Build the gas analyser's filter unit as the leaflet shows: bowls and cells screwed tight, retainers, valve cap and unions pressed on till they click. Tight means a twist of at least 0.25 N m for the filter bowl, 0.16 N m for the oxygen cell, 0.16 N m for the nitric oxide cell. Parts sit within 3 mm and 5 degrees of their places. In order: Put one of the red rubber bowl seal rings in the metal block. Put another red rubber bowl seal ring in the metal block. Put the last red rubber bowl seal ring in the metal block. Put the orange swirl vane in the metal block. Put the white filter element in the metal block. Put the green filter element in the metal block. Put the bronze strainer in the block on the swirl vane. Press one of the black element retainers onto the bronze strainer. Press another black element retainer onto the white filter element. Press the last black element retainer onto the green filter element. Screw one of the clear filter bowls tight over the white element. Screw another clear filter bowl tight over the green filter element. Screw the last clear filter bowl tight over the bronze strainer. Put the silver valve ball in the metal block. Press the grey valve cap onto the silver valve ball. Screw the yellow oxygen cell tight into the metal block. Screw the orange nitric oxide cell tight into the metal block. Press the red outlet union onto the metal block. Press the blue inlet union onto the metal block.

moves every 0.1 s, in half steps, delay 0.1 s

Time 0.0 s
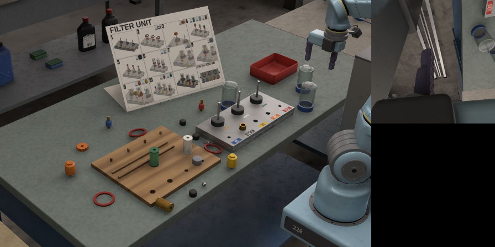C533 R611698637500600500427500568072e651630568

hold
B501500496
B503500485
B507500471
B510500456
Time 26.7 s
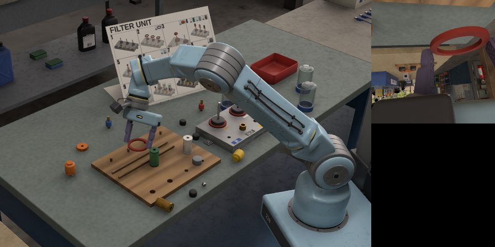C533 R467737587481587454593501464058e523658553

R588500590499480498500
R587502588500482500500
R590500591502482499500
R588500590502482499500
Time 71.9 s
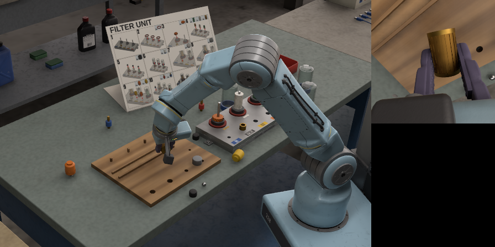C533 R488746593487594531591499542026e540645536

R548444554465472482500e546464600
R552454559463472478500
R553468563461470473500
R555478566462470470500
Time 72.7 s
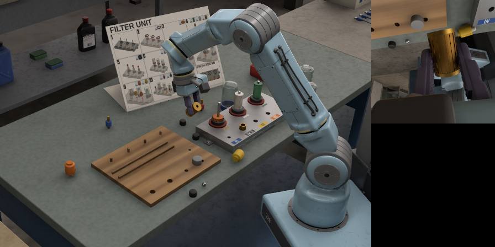C533 R511732621528593479561500579026e544642576

R582502597465456439500
R581502595471456438500
R572502583477460442500
R549504558485472458500
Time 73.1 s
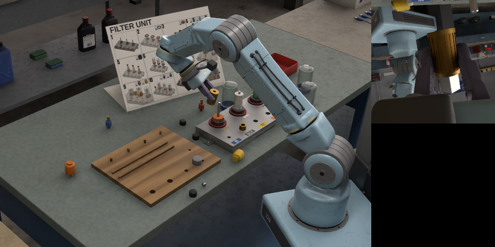C533 R528732642571566476532500595026e534657593

R523506532494484479500
R509504512498492490500
R501502504
hold
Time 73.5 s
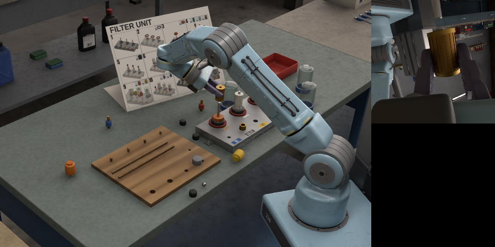C533 R533733648583553481523501597026e529665598

hold
R500502500
R499506498
R501510497501500502500
R502512499
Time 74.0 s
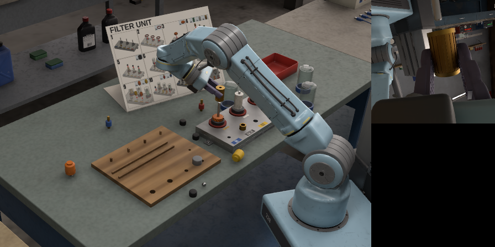C533 R533734648583553481522500597026e529665598

R500512500
R500512500
R500510500
R500508500
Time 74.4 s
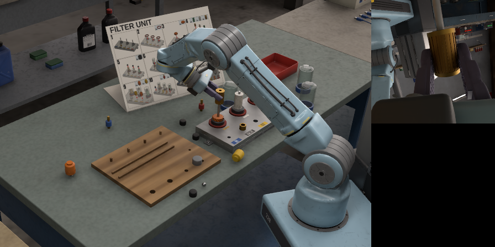C533 R533736648582553481522500597026e528666598

hold
hold
hold
R500508500
R500522500
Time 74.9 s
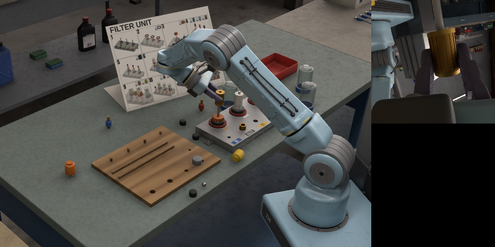C533 R533737648582553481522500597026e528666599

R500542500
R500554500
R500546500
R500530500
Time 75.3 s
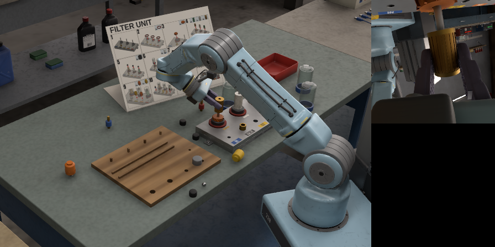C533 R533745648583553481522500597026e526670601

R500514500
hold
hold
R499500498500500500514
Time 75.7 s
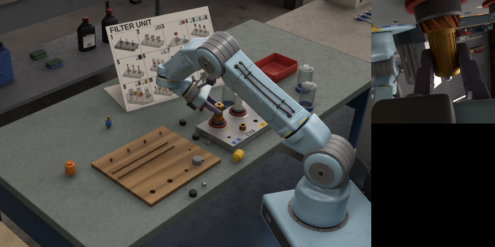C533 R533749648582553481523500597026e525673601

R499500498500500500510
R499500498
hold
hold
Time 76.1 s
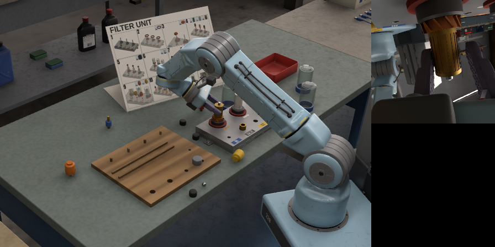C533 R533749647582553481522500597036e525672601

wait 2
R500484500
R500466500
R500446500
R498436501501502502497
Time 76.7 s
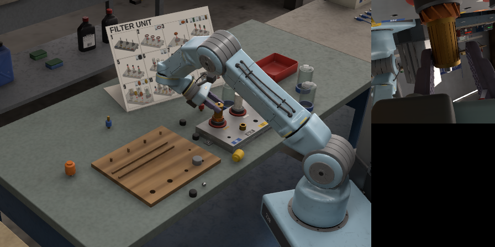C533 R533746647582553481523500597036e526670600

R486452503503508512500
R471482509508514525500
R448508516516524545500
R429522522525532561500
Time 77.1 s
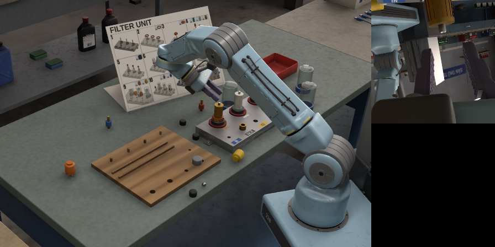C533 R530737648576562478528500596033e530665599

R424542526529534562500
R426560525532534558500
R429570522532532554500e503492492
R435572520533530549500e492498486
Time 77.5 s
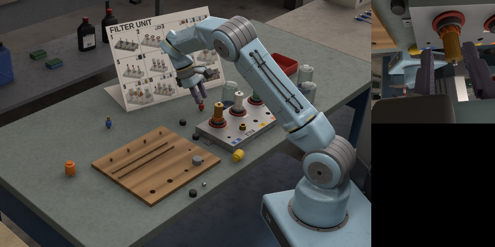C533 R514745653537591479550499587033e536661602

R441572519532528543500
R457560517526522533500
R474540510516512519500
R488520503510506509500
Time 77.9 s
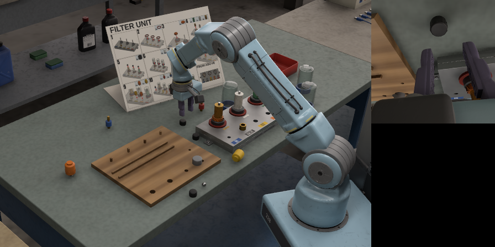C533 R502759657504600496566500575033e534661600

R496508500
hold
hold
R503514501
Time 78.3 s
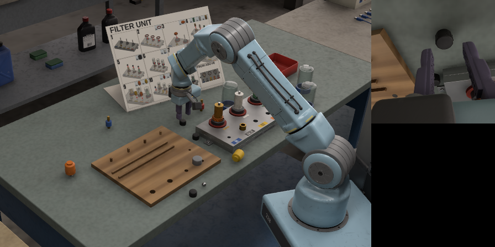C533 R500762657500600500568500573033e533662600

R503528501
R501534504
R503530503
R503518501
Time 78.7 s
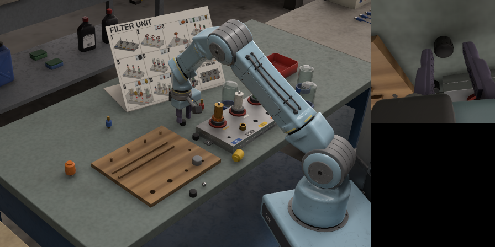C533 R501767658500600500568500573033e532664602

hold
R500500500
R500500500500500500480
hold
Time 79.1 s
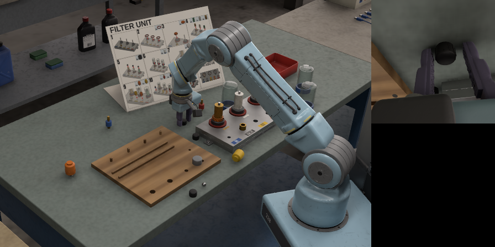C533 R501769658500600500568500573033e532665602

hold
hold
hold
hold
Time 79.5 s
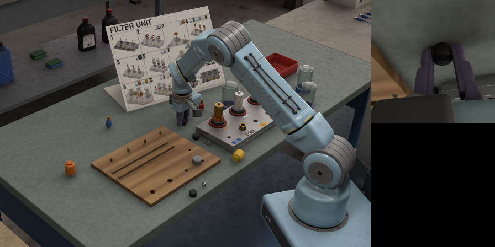C533 R501769658500600500568500573021e532665602

hold
R500500500500500500490
hold
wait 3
R500484500
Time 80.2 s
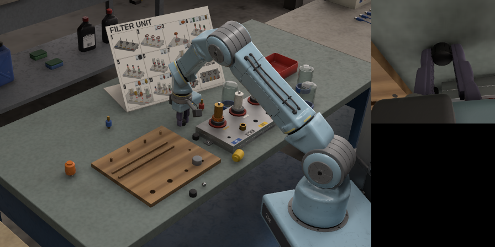C533 R501769658500600500568500573020e532665602

R502462499
R514432497
R533410491
R567396480
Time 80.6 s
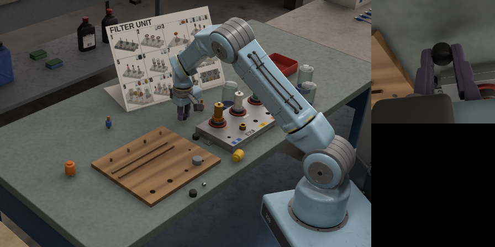C533 R502761658500600500568500573020e535660600

R596398470
R605424467
R600450469
R566482478
